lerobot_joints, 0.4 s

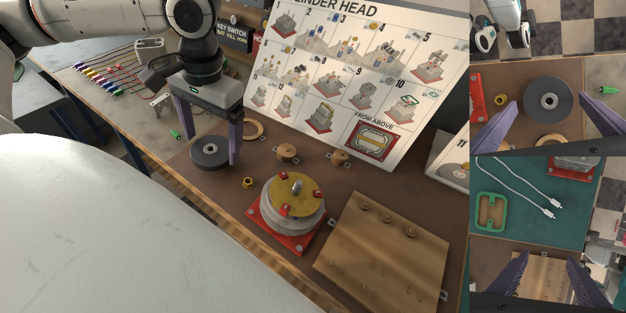R joints 130 53 -109 119 -63 91 -27, 364 -220 992, 0 0 -100, -100 1 0, 70. L joints 102 70 -92 127 98 -95 -120, 350 283 906, 0 0 -100, -4 100 0, 114. Torso joints 289. Base. Camera 130 47 1253, 50 39 -77, 61 -79 0
{"right_j1.pos": 129.8, "right_j2.pos": 52.9, "right_j3.pos": -109.1, "right_j4.pos": 119.1, "right_j5.pos": -63.2, "right_j6.pos": 90.9, "right_j7.pos": -27.2, "right_grip.pos": 54, "left_j1.pos": 101.8, "left_j2.pos": 69.6, "left_j3.pos": -92.4, "left_j4.pos": 127.2, "left_j5.pos": 98.5, "left_j6.pos": -94.5, "left_j7.pos": -119.9, "left_grip.pos": 89, "t1.pos": 289.0, "forward.pos": 0.0, "left.pos": 0.0, "turn_left.pos": 0.0}

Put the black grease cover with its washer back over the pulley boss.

{"right_j1.pos": 129.8, "right_j2.pos": 52.9, "right_j3.pos": -109.1, "right_j4.pos": 119.1, "right_j5.pos": -63.2, "right_j6.pos": 90.9, "right_j7.pos": -27.2, "right_grip.pos": 54, "left_j1.pos": 99.6, "left_j2.pos": 70.0, "left_j3.pos": -93.4, "left_j4.pos": 127.8, "left_j5.pos": 95.9, "left_j6.pos": -92.5, "left_j7.pos": -119.7, "left_grip.pos": 89, "t1.pos": 289.0, "forward.pos": 0.0, "left.pos": 0.0, "turn_left.pos": 0.0}
